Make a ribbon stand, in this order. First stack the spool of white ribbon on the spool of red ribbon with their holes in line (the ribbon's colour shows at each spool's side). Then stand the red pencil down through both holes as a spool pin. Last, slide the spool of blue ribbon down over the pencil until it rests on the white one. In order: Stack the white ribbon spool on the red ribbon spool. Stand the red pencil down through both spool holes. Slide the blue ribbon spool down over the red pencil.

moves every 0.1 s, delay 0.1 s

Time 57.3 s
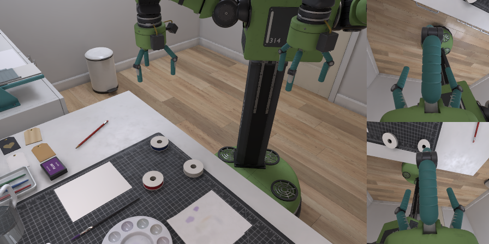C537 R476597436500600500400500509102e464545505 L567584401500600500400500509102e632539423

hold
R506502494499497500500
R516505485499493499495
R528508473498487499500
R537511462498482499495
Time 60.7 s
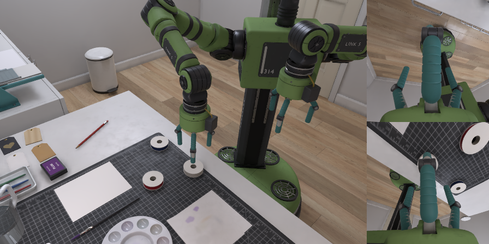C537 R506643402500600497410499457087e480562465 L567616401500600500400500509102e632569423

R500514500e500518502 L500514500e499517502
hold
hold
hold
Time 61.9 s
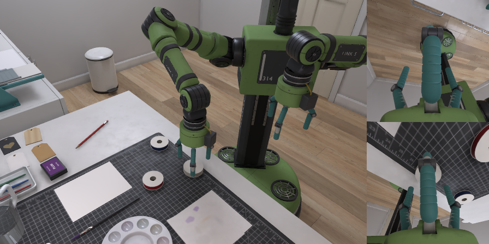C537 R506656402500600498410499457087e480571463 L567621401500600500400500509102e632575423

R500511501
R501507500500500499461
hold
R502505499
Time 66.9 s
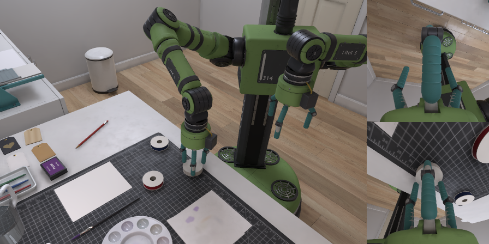C537 R506657402497600498410497457055e481572461 L567620402500600500400500509102e632576423

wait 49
R499508500
R499505500
R499503500
R500504500500500498521
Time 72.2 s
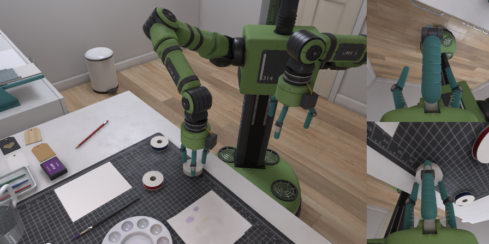C537 R506657402498600498410498457055e481572462 L567620401500600500400500509102e632576423

R500506500
R500509501
R499509501
R500509500
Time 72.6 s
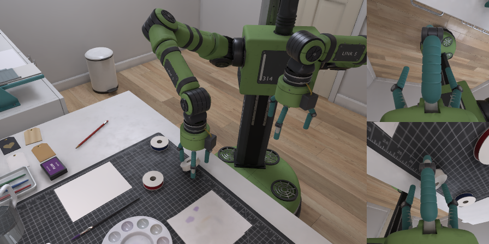C537 R506658402499600498410499457077e481572462 L567620401500600500400500509102e632576423

hold
R501507498
hold
hold
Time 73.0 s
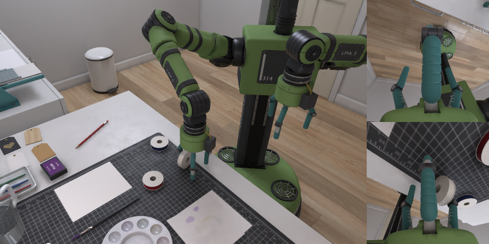C537 R506660402500600498410499457076e480573461 L567621401500600500400500509102e632576423

hold
hold
hold
hold
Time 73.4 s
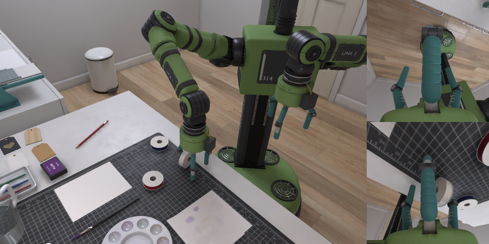C537 R506660402500600498410499457076e480573461 L567620401500600500400500509102e632575423

hold
R500500500500500500473
hold
hold
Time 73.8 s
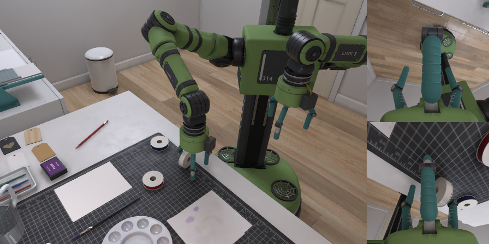C537 R506660402500600498410499457076e480573461 L567620401500600500400500509102e632575423

hold
hold
hold
hold
